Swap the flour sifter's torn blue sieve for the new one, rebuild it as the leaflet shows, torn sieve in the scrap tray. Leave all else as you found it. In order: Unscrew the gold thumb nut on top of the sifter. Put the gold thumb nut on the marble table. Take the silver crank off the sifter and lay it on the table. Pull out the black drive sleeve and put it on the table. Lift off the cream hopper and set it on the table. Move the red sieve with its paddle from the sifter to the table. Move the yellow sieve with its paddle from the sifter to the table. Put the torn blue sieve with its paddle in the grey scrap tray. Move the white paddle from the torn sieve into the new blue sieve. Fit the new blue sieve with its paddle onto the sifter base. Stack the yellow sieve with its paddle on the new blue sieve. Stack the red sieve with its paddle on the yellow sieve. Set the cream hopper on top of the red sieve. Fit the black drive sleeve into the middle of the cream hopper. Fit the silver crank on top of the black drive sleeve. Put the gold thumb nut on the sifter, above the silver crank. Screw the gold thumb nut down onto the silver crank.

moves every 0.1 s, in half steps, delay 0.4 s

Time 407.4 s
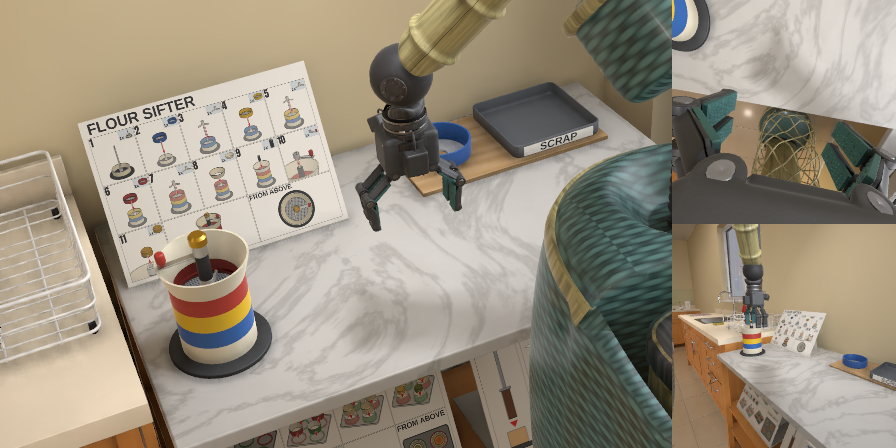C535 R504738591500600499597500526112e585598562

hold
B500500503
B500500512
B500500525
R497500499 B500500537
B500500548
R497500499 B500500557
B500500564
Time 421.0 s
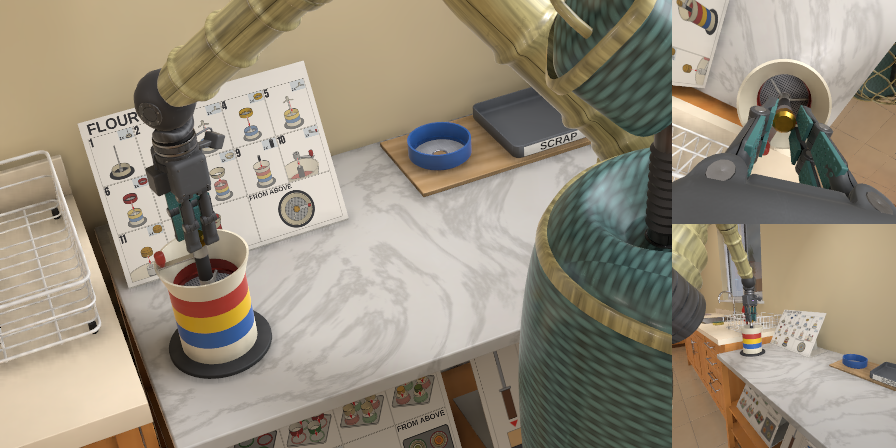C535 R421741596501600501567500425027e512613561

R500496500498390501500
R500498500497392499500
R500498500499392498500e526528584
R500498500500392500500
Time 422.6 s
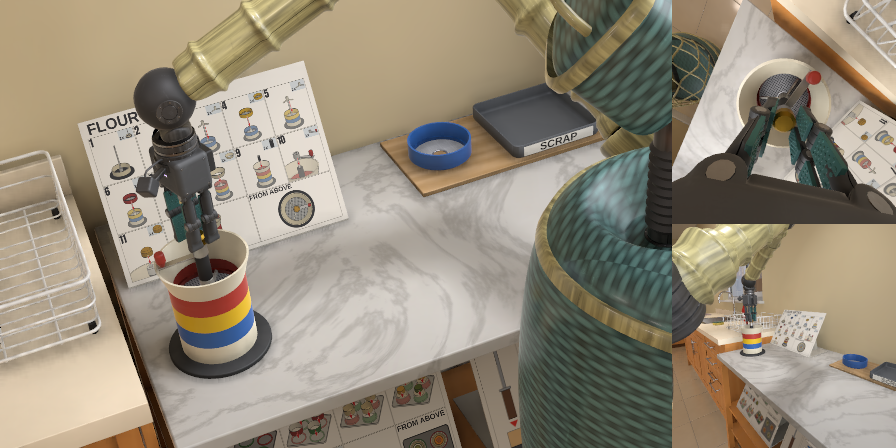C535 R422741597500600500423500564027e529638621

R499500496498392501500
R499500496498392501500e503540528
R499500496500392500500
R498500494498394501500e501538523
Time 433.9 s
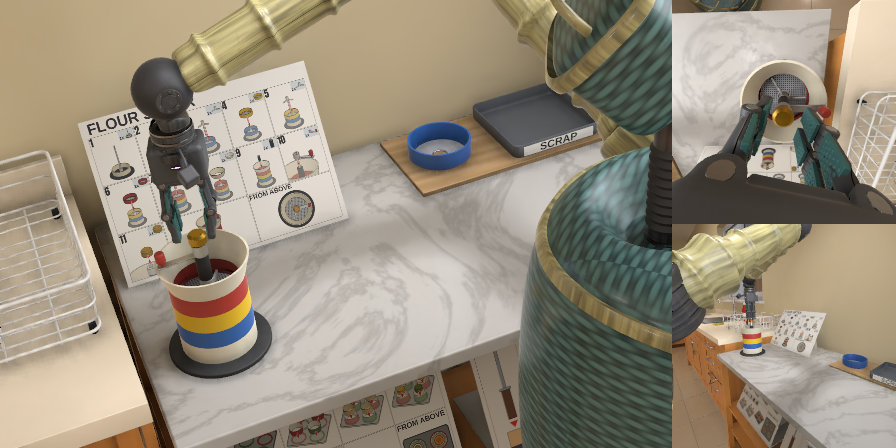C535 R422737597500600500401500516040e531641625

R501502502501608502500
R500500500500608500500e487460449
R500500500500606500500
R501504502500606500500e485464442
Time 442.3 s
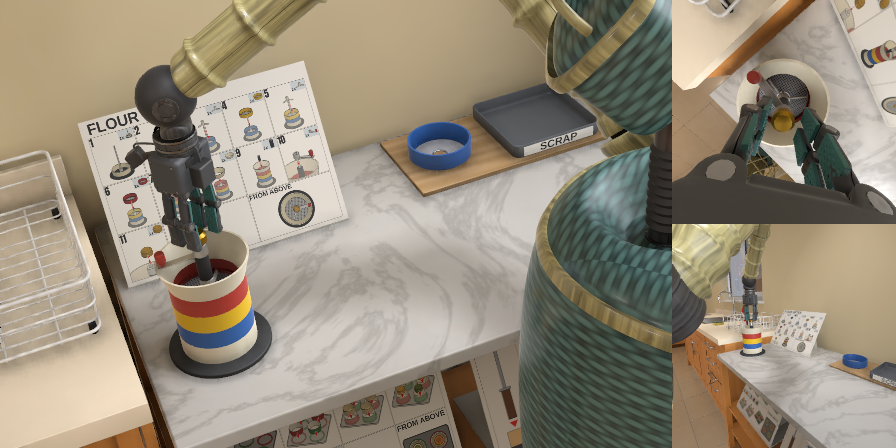C535 R422740597500600500570500572040e524620595

R500500500500608500500
R500500500501606502500e474488422
R500498500501606502500
R502498499500606500500
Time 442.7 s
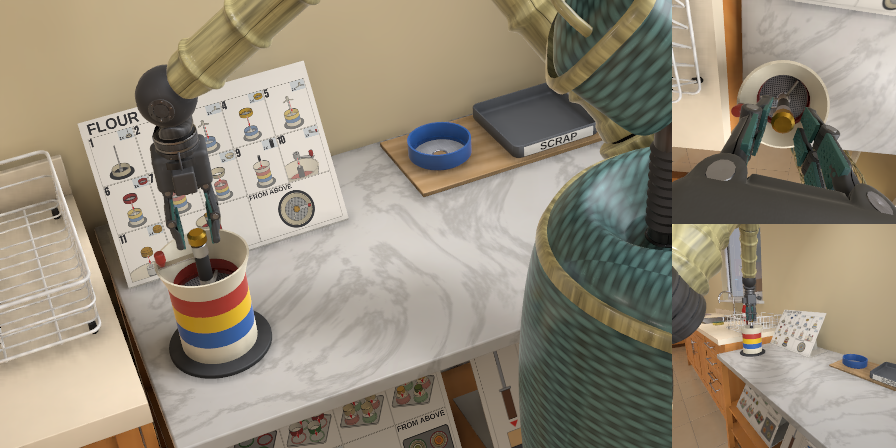C535 R422740597500600500600500498040e519614579

R500500500500574500500e481500443
R499500498502530499500
hold
R503500501500500500483
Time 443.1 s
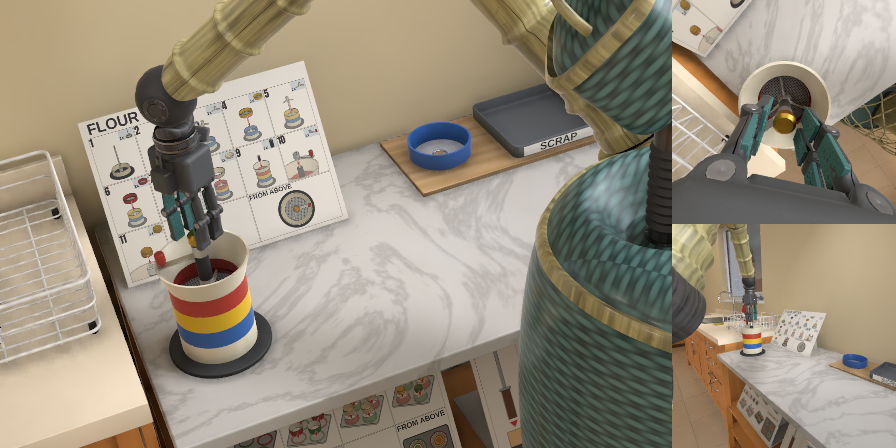C535 R422740597500600500567500425040e513612561

hold
R499500498
hold
R498500501500498500500
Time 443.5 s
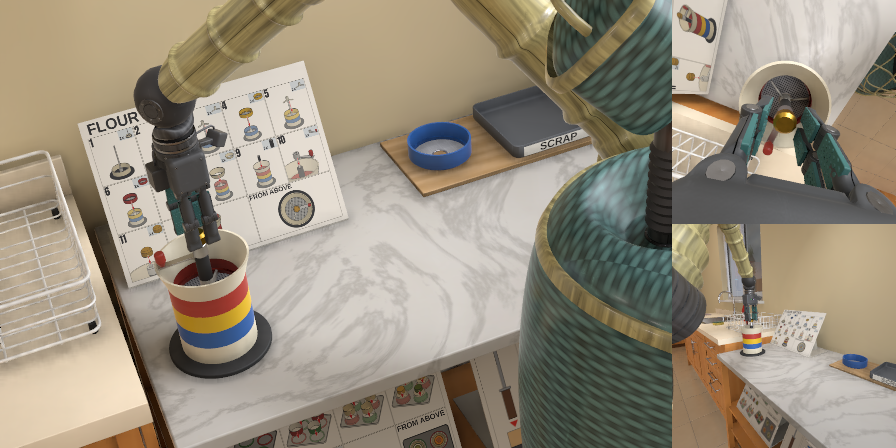C535 R422740597500600500547500412040e511613558

R498498501500466500493
R498498501500422500500e523498564
R498498501500398500504
R500496500497392499500
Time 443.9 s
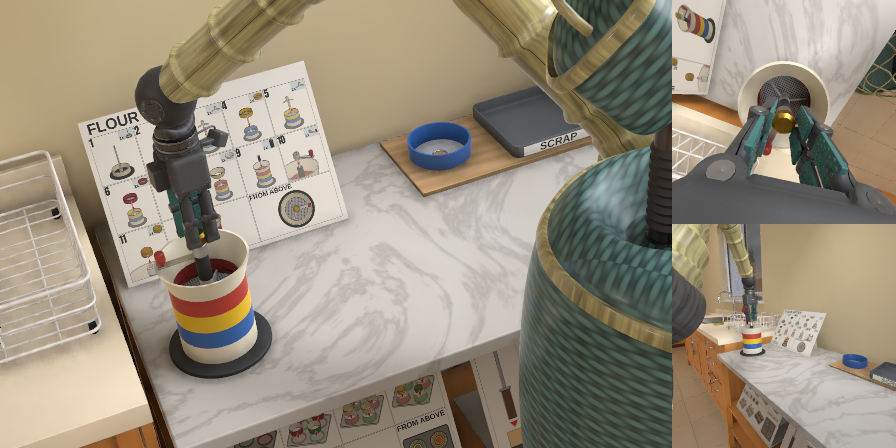C535 R422740597500600500547500412028e511613558

R499496498497392499500e532512590
R499496498497392499500
R501496497497392499500
R501498497499392498500e526526584
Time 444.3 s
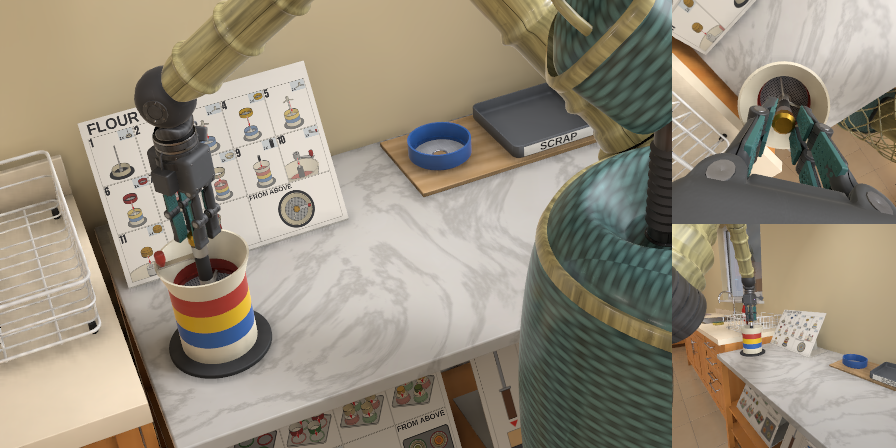C535 R422740597500600501592500462028e517613572

R503498497499392496500
R503498497499392496500
R503498497499392496500e520538573
R506498498499392498500
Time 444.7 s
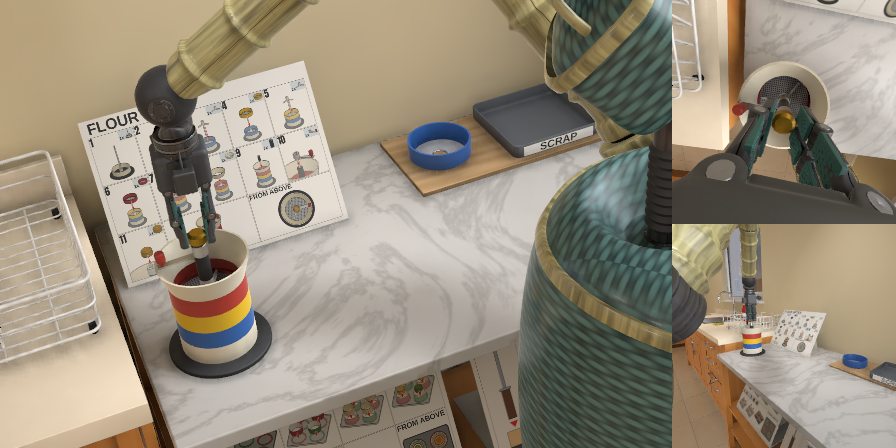C535 R421740597499600501591501542028e522617590

R506498498499392498500
R506498498501392497500e514544561
R504498499501394497500
R504498499501392496500
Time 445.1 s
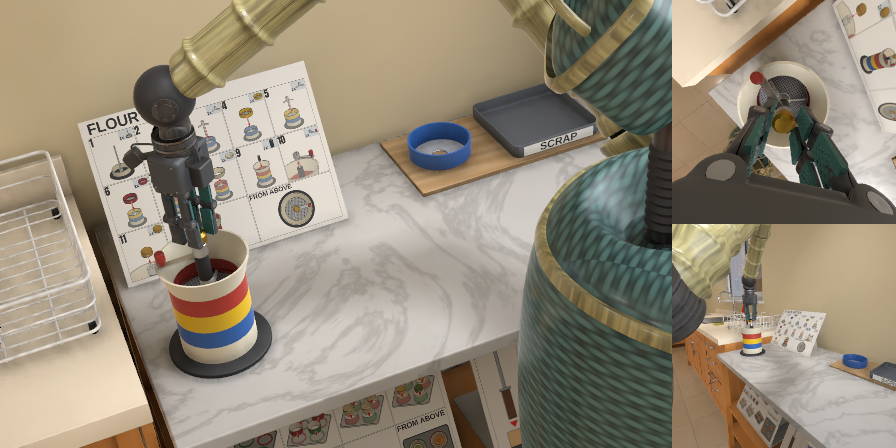C535 R421740597499600500531500595028e527625605

R504498501501392497500e508546548
R503500501499394498500
R503498501499394498500
R503498501501394497500e506542536
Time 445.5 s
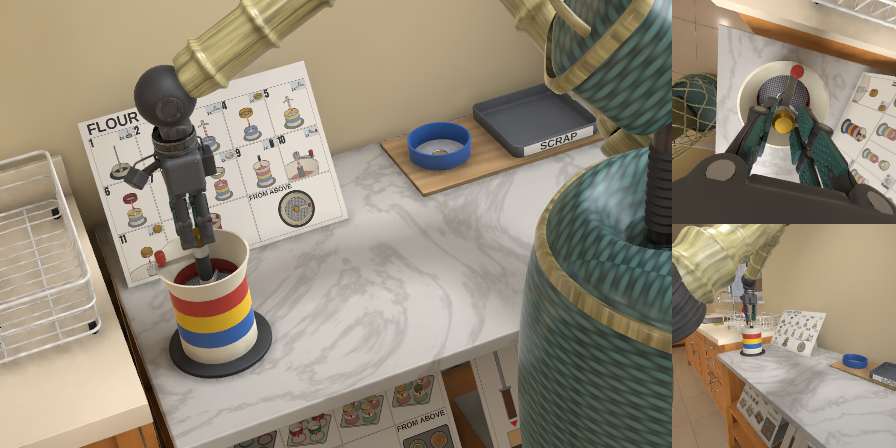C535 R421740597499600500451499587028e529634617

R503500501502392499500
R502500499500392500500
R500500500499392498504e504542530
R500500500499392498500
